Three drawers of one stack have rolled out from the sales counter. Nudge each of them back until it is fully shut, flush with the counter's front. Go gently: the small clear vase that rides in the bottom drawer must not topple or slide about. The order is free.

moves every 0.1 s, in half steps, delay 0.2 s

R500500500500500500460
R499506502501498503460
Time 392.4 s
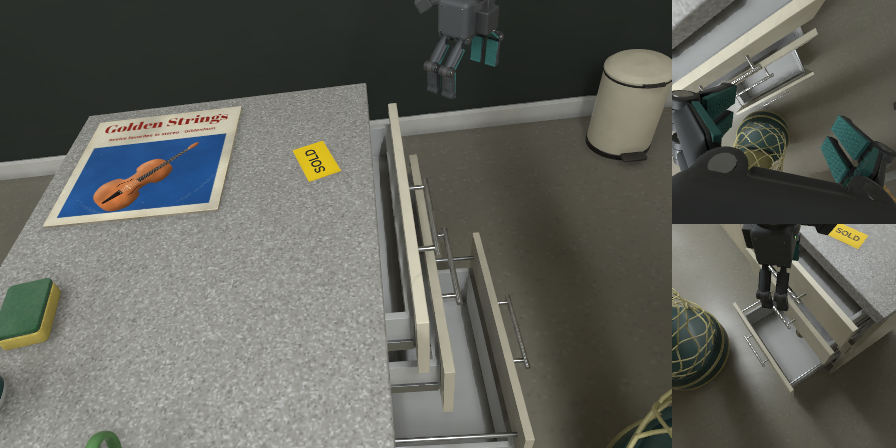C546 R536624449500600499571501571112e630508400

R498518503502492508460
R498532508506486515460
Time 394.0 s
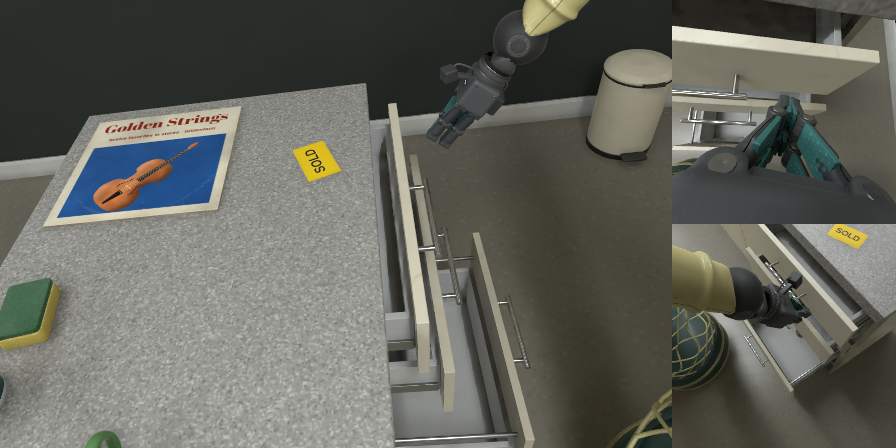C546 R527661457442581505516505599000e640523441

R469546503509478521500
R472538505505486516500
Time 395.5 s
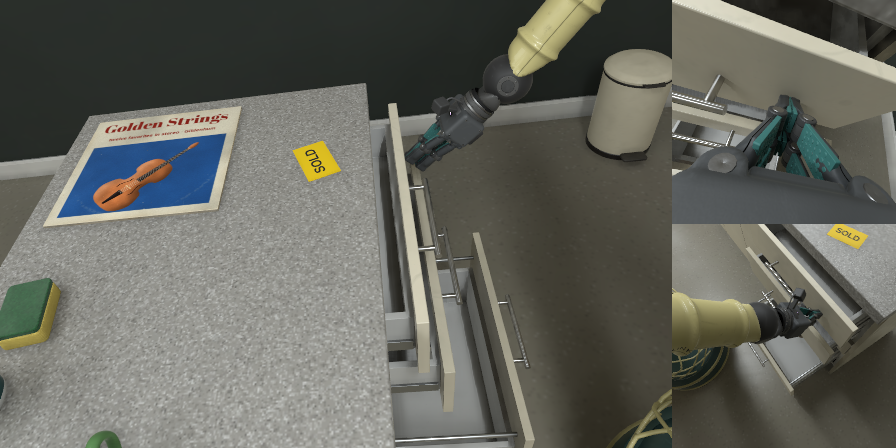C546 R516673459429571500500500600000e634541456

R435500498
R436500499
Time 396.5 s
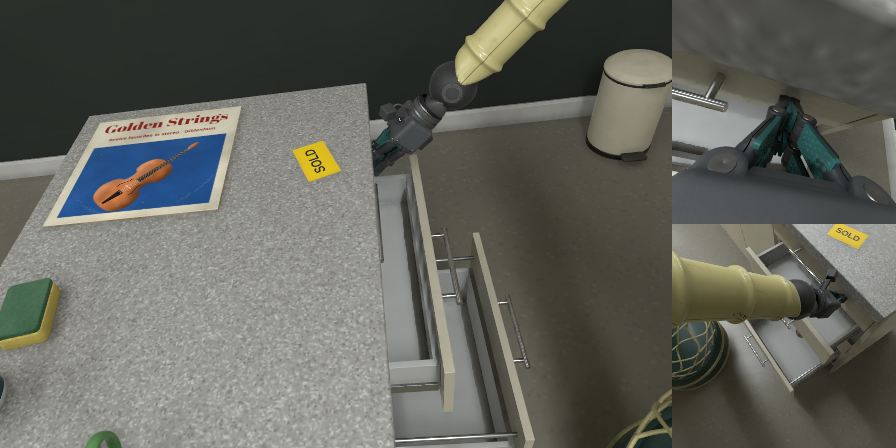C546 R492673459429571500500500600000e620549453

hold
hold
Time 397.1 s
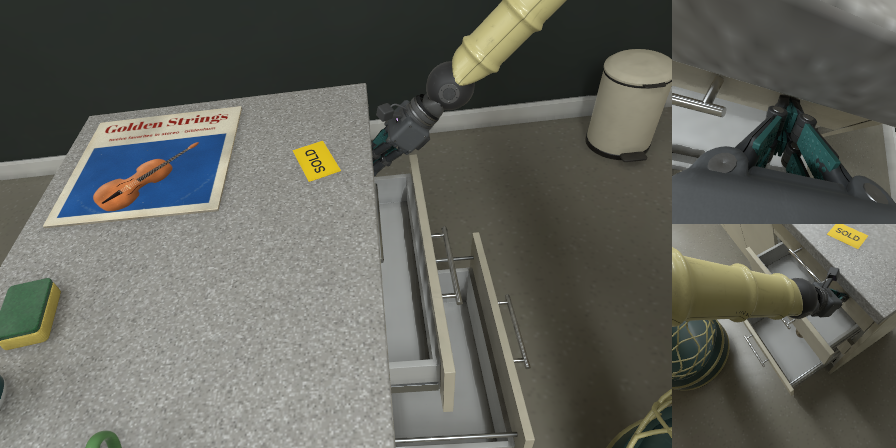C546 R493673459429571500500500600000e622548453

R589500502
R598504501
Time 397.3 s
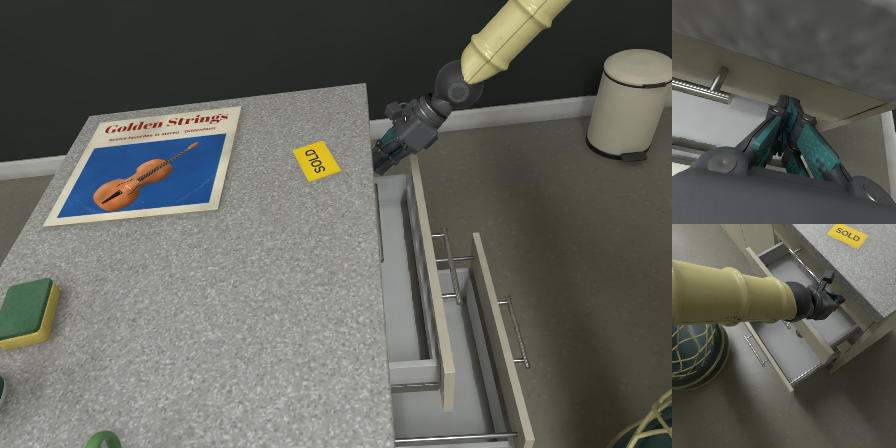C546 R500673459429571501501500600000e627545454

R601518500
R596532501
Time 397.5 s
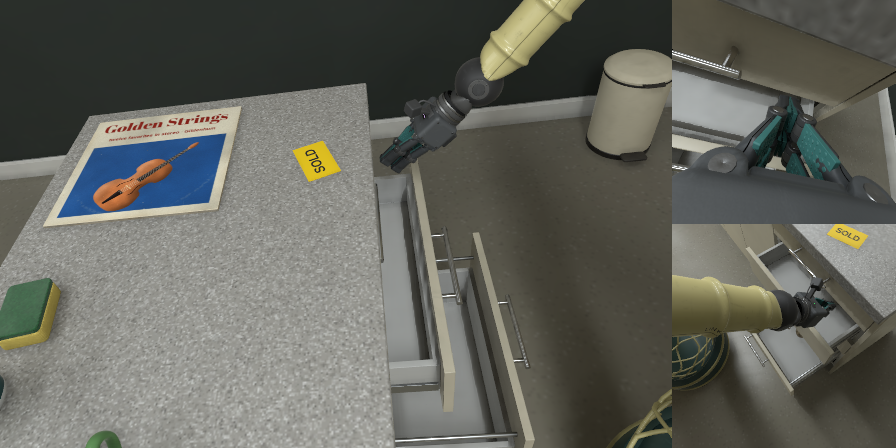C546 R510673459429570501501500600000e633541456

R580558501
R559578501
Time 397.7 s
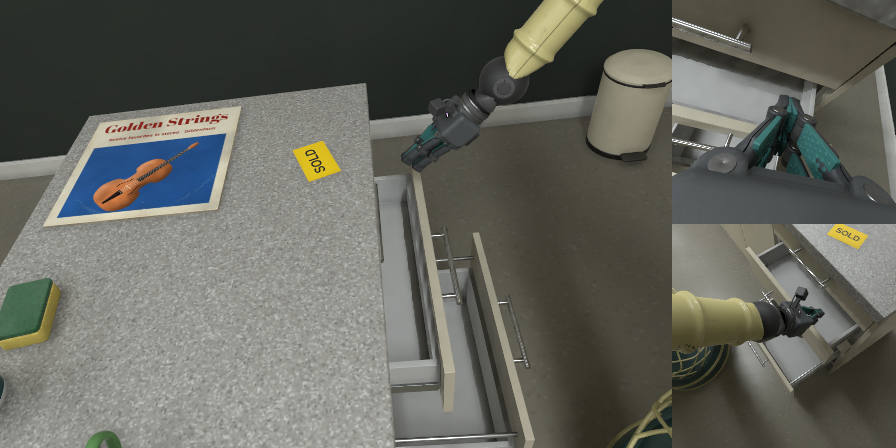C546 R521675459429570501501500600000e639540458

R534594501
R512598500
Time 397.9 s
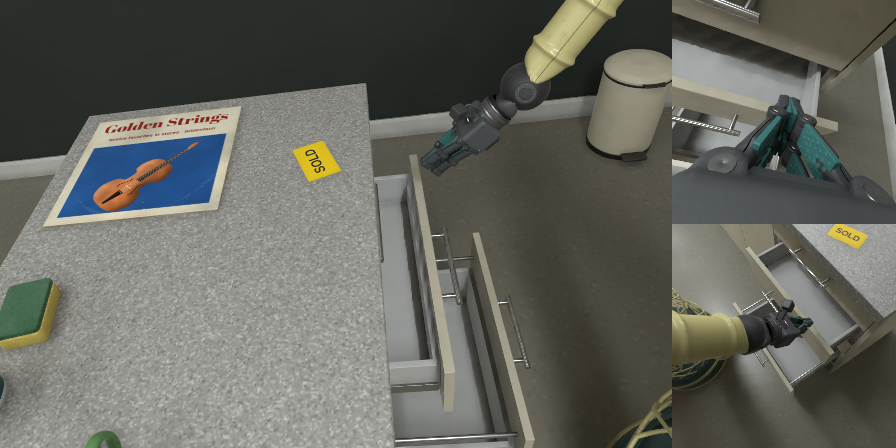C546 R529682459429570501501500600000e639544462

R496594500
R488580498
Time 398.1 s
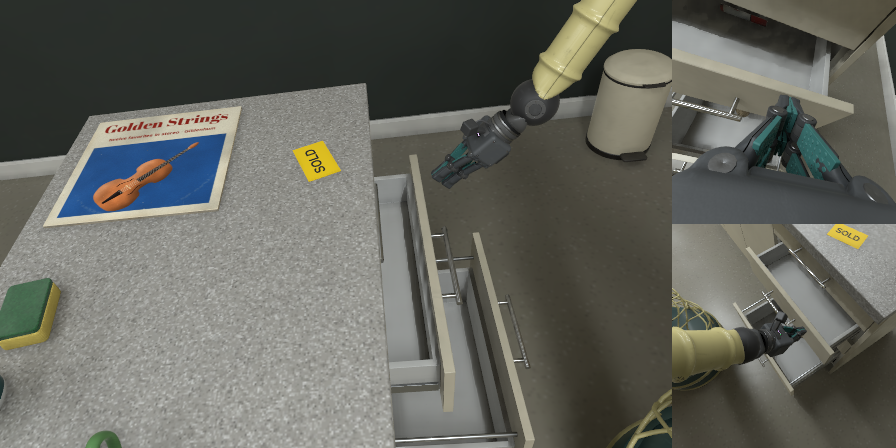C546 R532693459429570500500500600000e635551465

R489556499
R493532501
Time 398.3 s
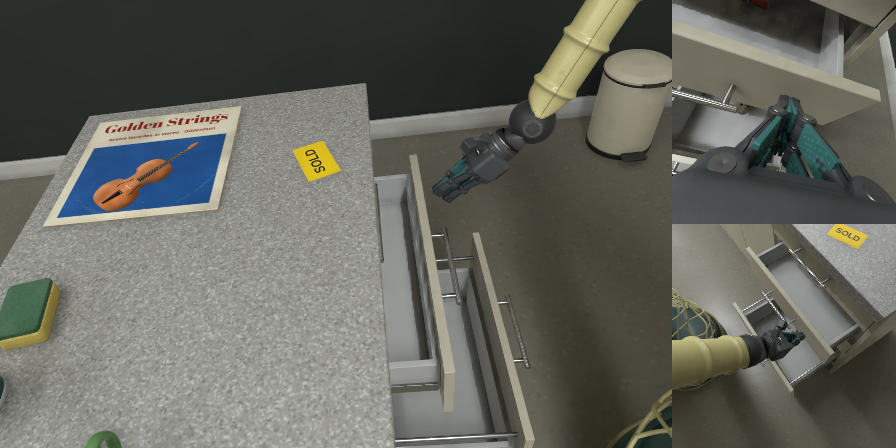C546 R531703459429571500500500600000e630558467

R496514500
hold
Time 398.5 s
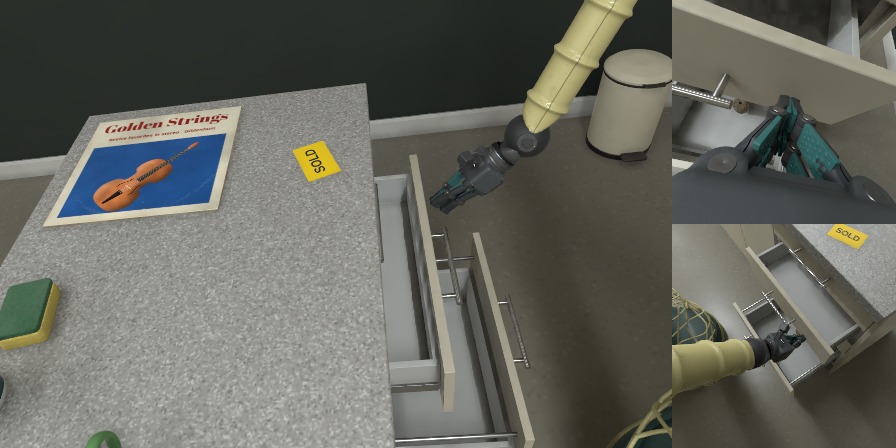C546 R530708459429571500500500600000e628561467

hold
hold
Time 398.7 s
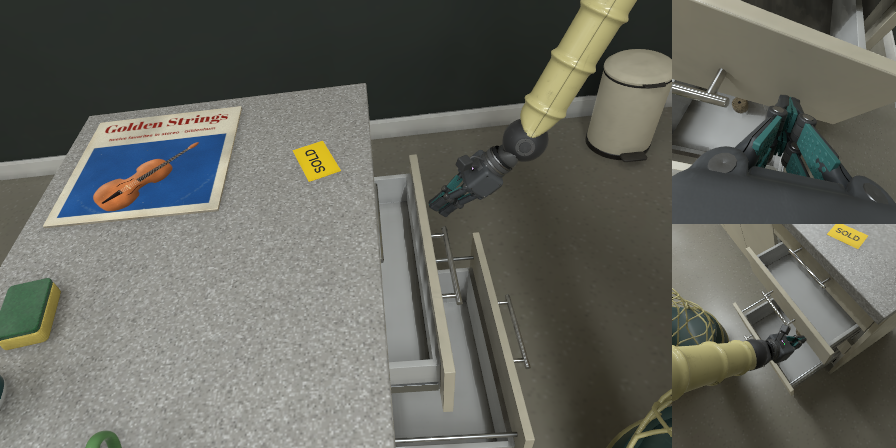C546 R530709459429571500500500600000e627562467

hold
R493498501
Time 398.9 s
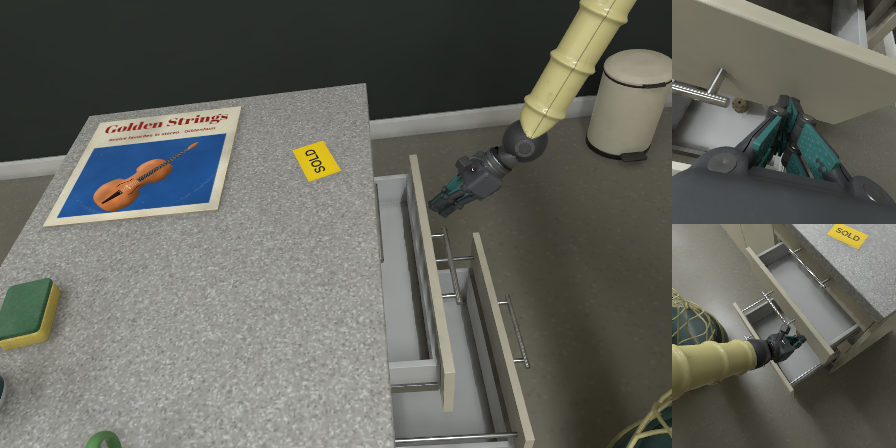C546 R530709459429571500500500600000e627562467

R484498500
R471500498
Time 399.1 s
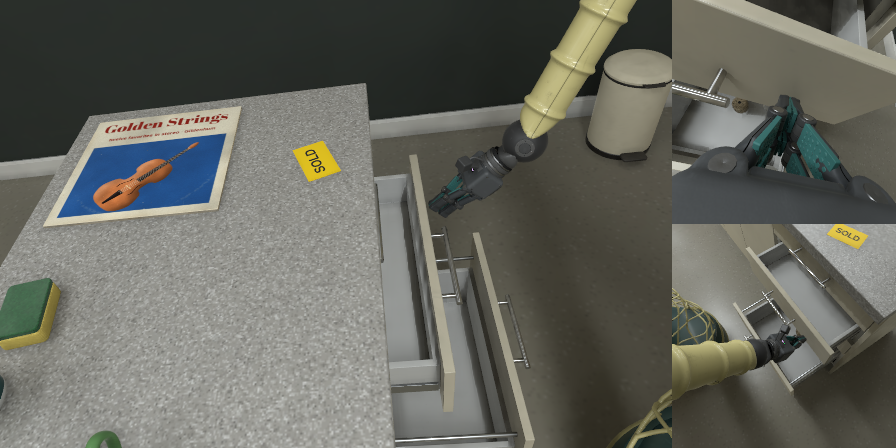C546 R529709459429571500500500600000e627562467

R462500499
R447498500
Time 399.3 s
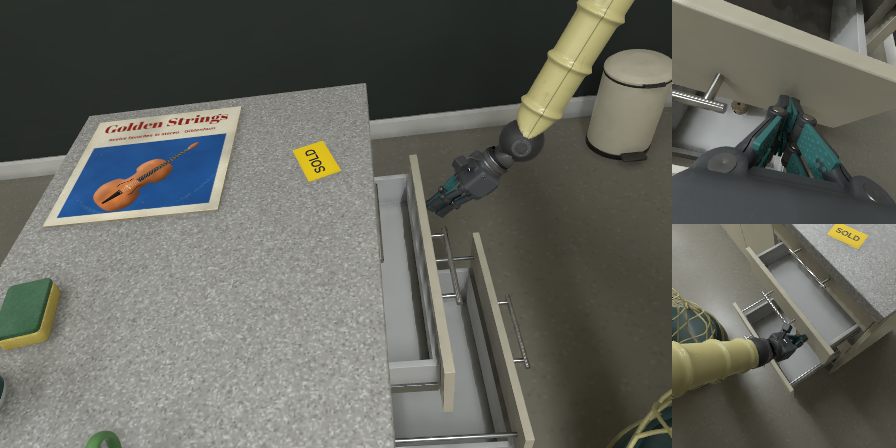C546 R526709459429571500500500600000e625563466

R436500499
R428500498
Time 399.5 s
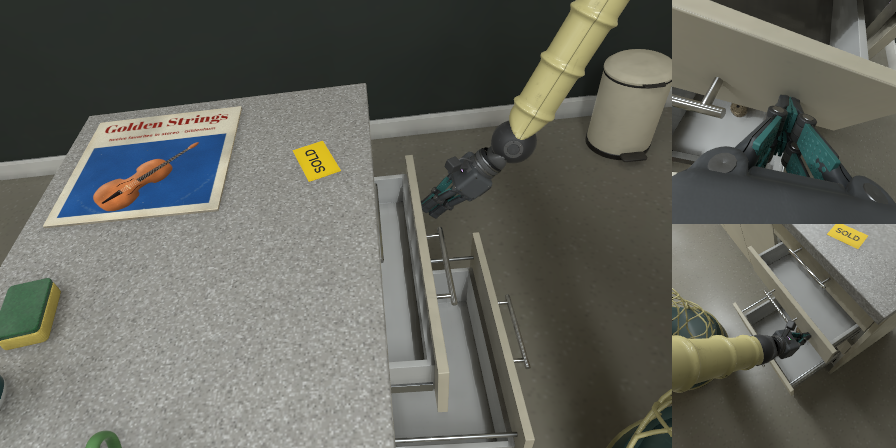C546 R521709459429571500500500600000e623564465

R423498498
R422498500
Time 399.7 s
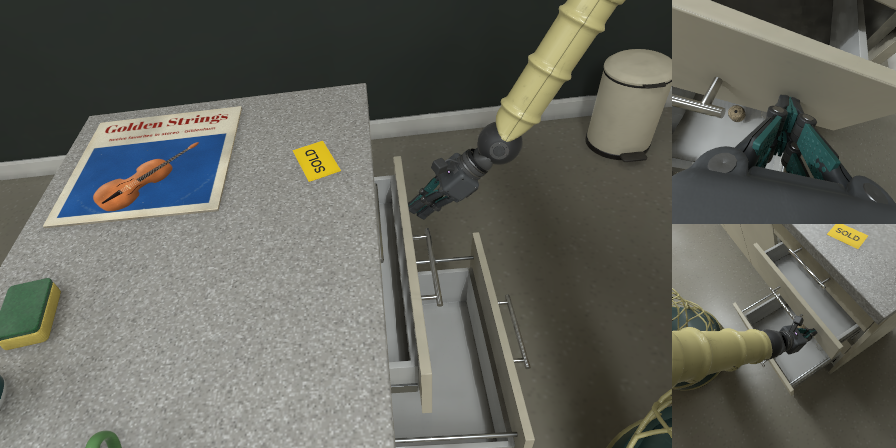C546 R513709459429571500500500600000e618566463

R428498498
R444498498
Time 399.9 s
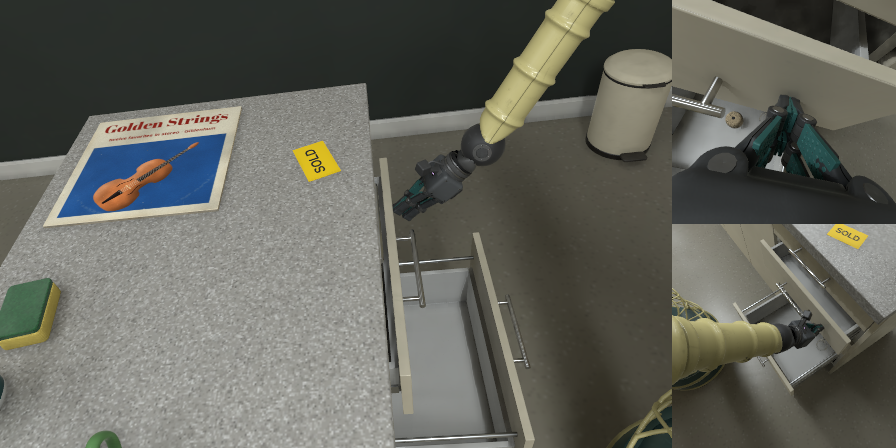C546 R505709459430571500500500600000e614569461

R461498501
R471498498
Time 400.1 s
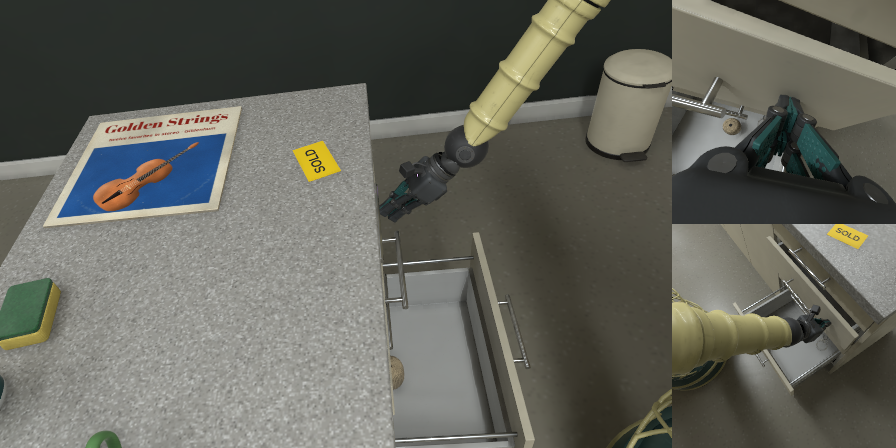C546 R498709459430571500500500600000e611571460

R478500499
R479500500
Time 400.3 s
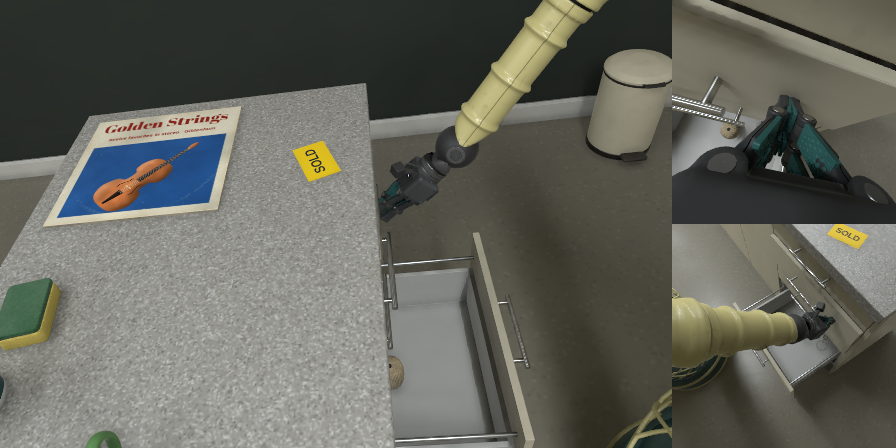C546 R495709459429571500500500600000e609572459

R484500500
hold
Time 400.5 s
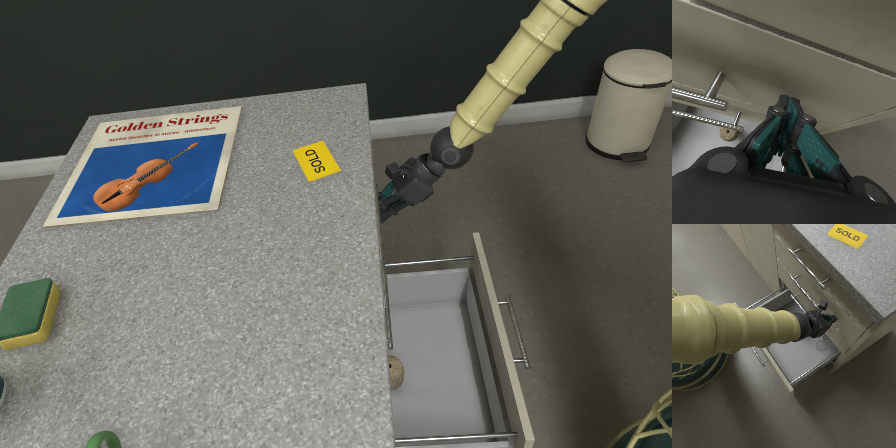C546 R493709459429571500500500600000e608573458

hold
hold
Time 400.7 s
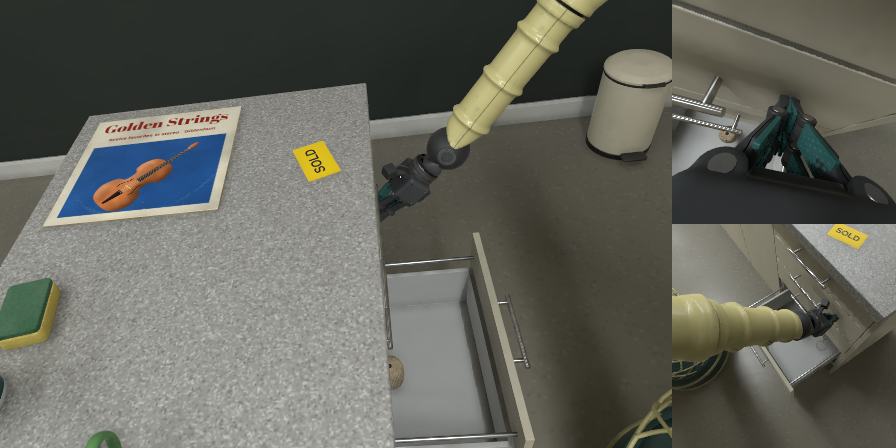C546 R492709459429571500500500600000e608574458

hold
R512504500
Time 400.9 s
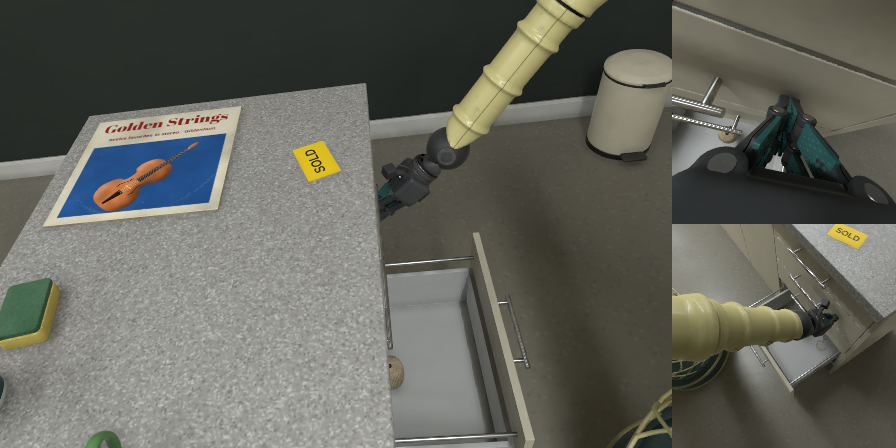C546 R492709459429571500500500600000e608574458

R528510500
R552518502
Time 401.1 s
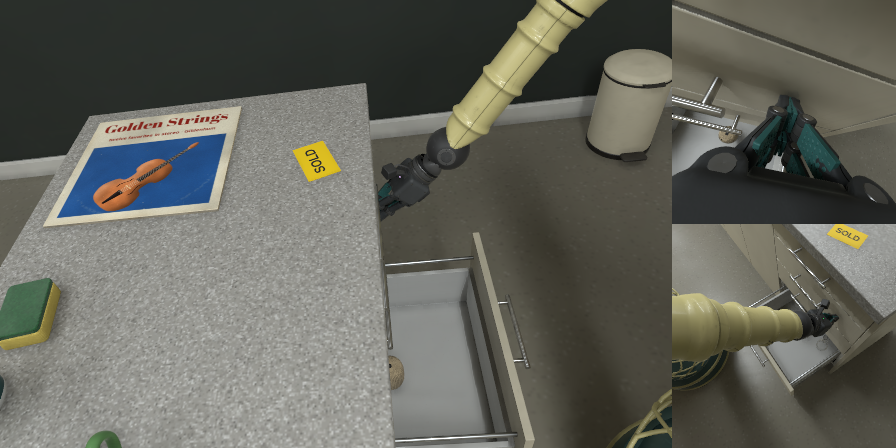C546 R493710459429571500500500600000e608573458

R575528501
R591534501
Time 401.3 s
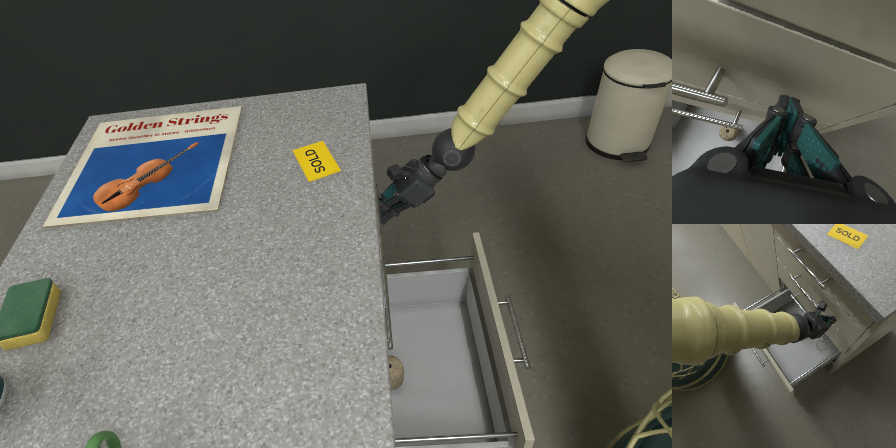C546 R498711459429571501501500600000e610573460

R598538501
R603540501
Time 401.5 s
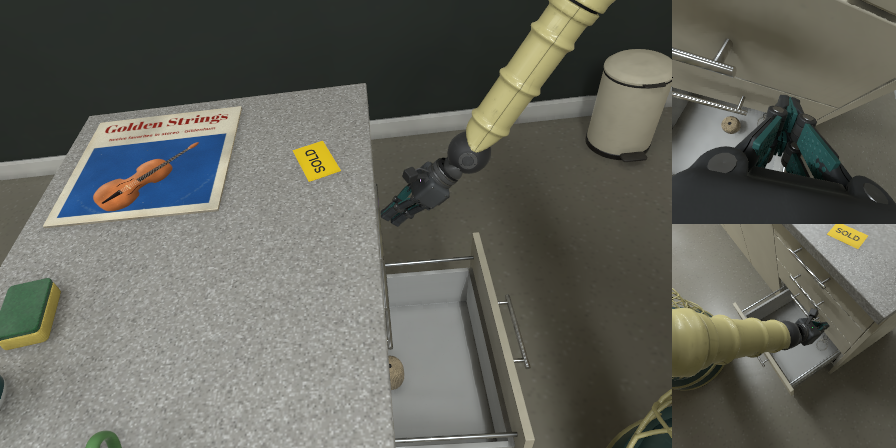C546 R507715459429571501501500600000e613572462

R603542501
R603540501
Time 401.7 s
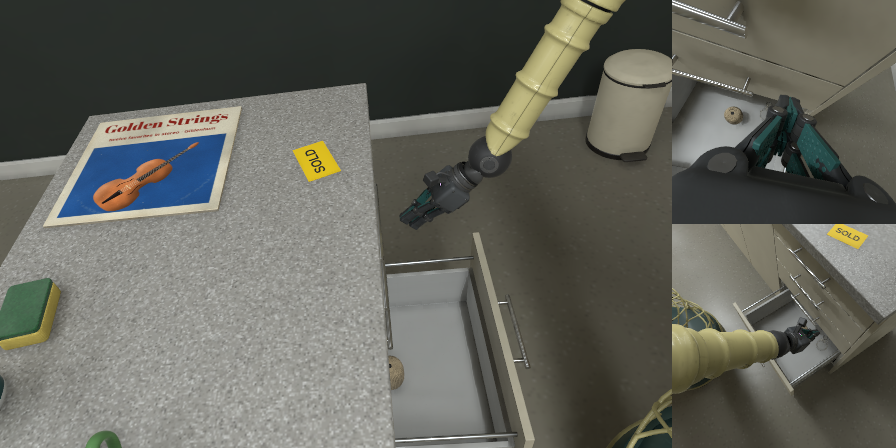C546 R519719459429570501501500600000e617573466

R602540503
R600540502
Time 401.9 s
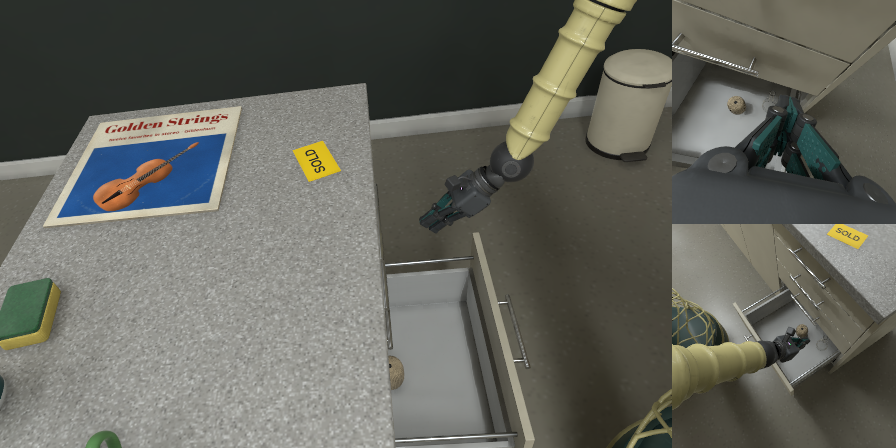C546 R530724459429570501501500600000e622574470

R600540502
R600544502
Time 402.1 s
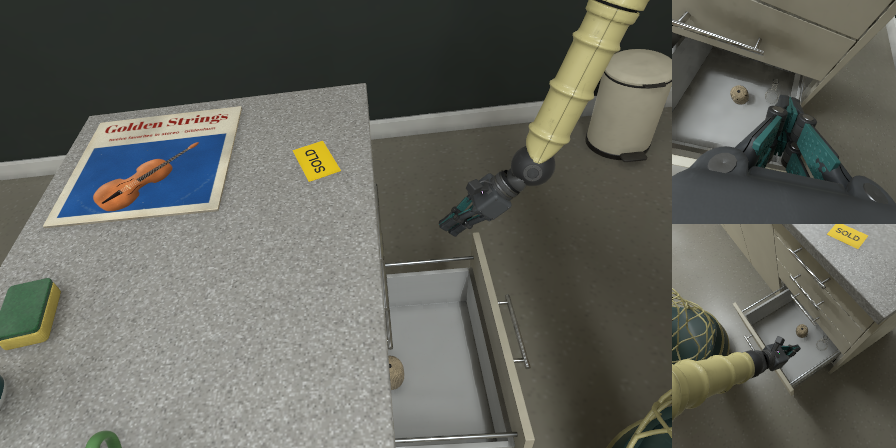C546 R541728459429570501501500600000e626576473

R594552500
R587566501
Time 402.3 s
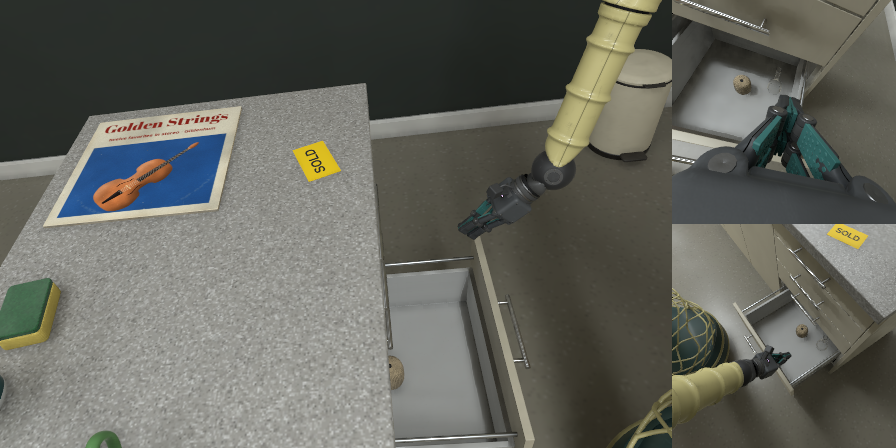C546 R552732459429570501501499600000e631578477

R577576502
R562588500e524586534
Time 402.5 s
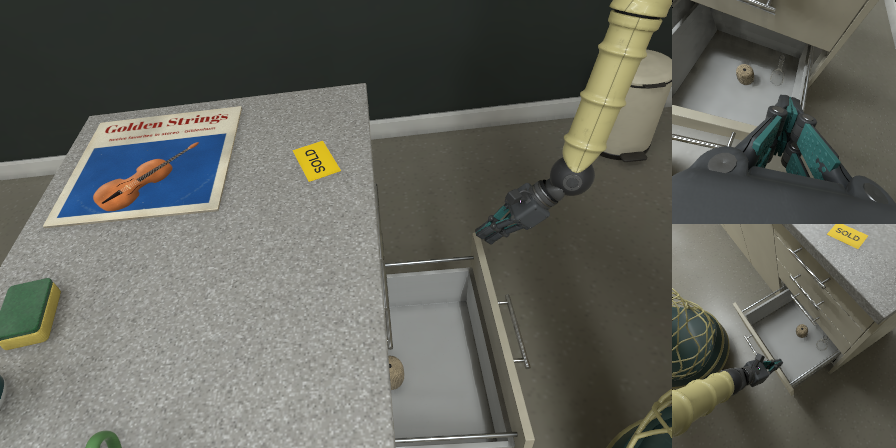C546 R562739459429571501501500600000e635584481

R543596501e514594528
R522604501e496598516
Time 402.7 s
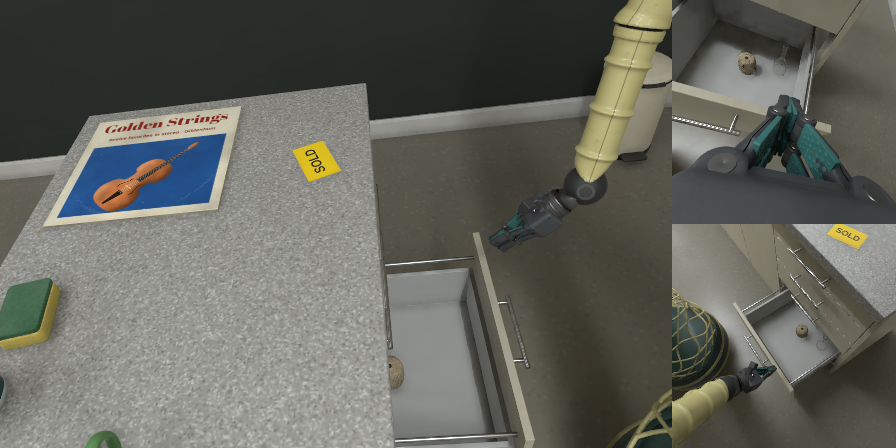C546 R569749458429571501500500600000e637593485

R505604498e484602505
R494600499e479596497
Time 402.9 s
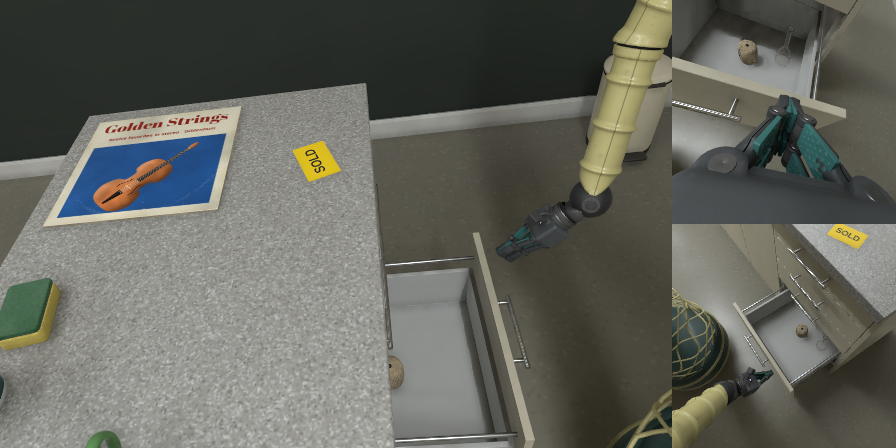C546 R572760459429571501500500600000e637604487

R487586499
R487562499500500500500
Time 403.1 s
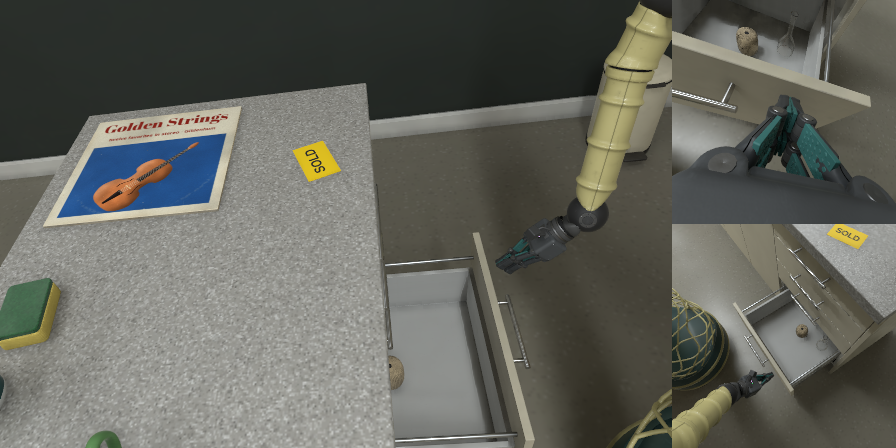C546 R571771459429571500500500600000e635615487

R491538500
R496516500
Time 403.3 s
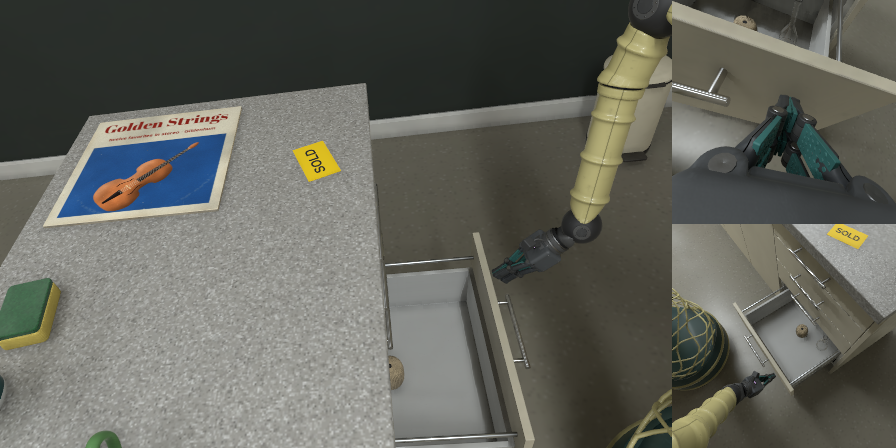C546 R570779458429571500500500600000e633622486

hold
hold
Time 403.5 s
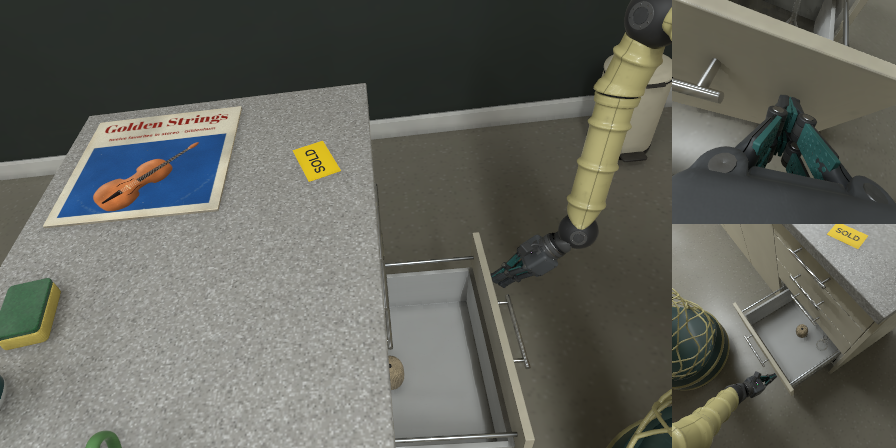C546 R569781459429571500500500600000e633625486

hold
hold
R496498500
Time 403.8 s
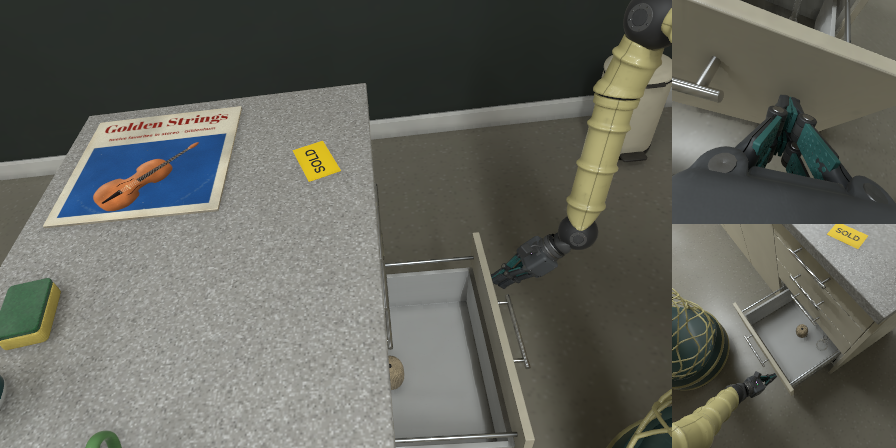C546 R569781458429571500500500600000e633624485

R488498500
R482500499
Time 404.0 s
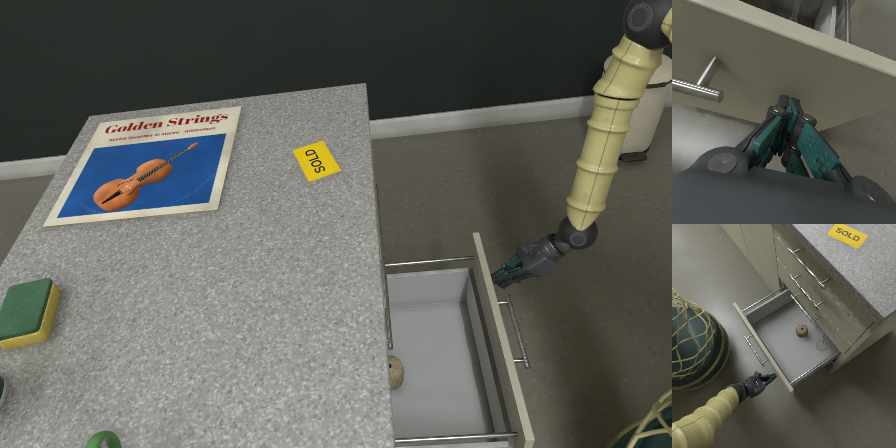C546 R569781458429571500500500600000e632624485

R478500499
R477500501
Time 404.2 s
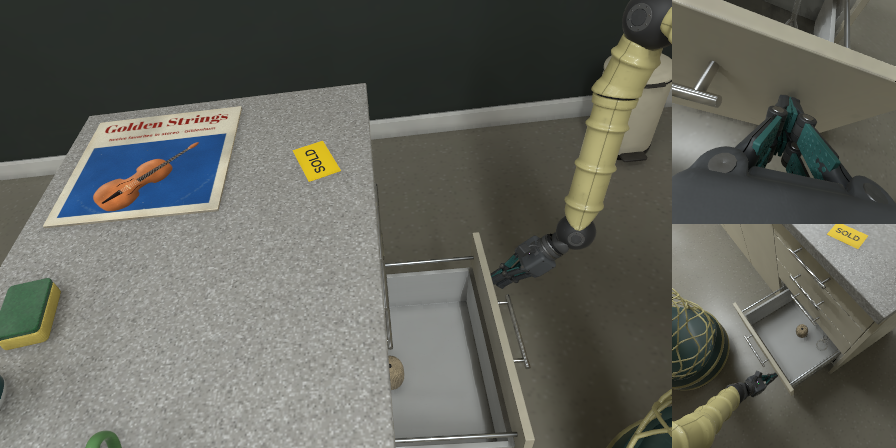C546 R567781458429571500500500600000e631624485

R469500501
R463498500
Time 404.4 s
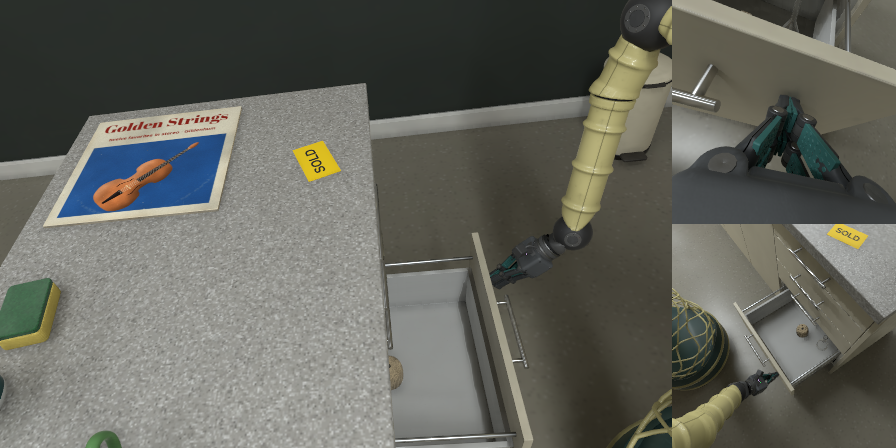C546 R565781458429571500500500600000e630624484

R454498499
R443498500
